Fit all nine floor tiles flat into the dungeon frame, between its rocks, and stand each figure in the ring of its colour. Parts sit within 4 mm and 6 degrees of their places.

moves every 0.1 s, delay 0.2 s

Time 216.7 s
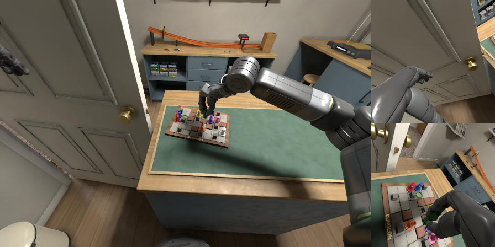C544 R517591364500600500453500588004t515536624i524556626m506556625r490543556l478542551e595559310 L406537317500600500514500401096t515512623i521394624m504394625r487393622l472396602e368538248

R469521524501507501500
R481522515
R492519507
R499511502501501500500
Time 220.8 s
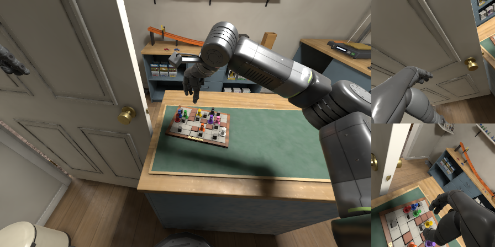C544 R507573360500600500464500593040t515519625i524574626m506574625r490540566l478540559e589549313 L406537317500600500514500401096t515512623i521394624m504394625r487393622l472396602e368538248

hold
hold
hold
hold
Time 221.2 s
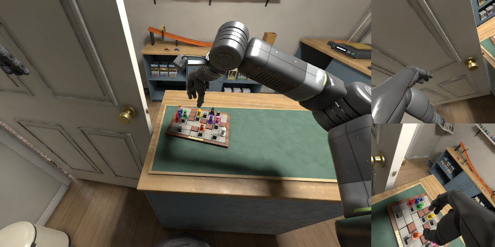C544 R509572355500600500464500593040t515519625i524574626m506574625r490540566l479539560e591549312 L406537317500600500514500401096t515512623i521394624m504394625r487393622l472396602e368538248

hold
hold
hold
hold
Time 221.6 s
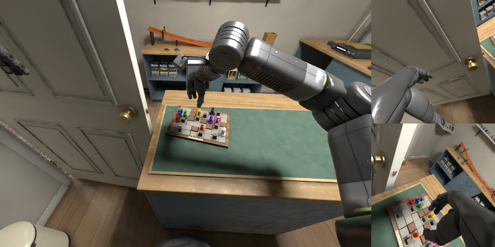C544 R509572355500600500464500593040t515519625i524574626m506574625r490540566l479539560e591549312 L406537317500600500514500401096t515512623i521394624m504394625r487393622l472396602e368538248

hold
hold
hold
hold
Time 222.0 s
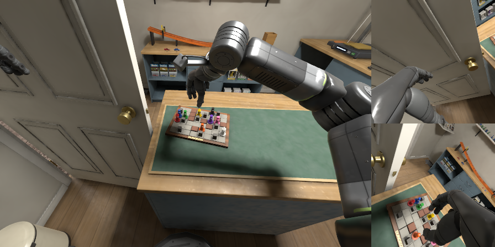C544 R509572355500600500464500593040t515519625i524574626m506574625r490540566l479539560e591549312 L406537317500600500514500401096t515512623i521394624m504394625r487393622l472396602e368538248

done
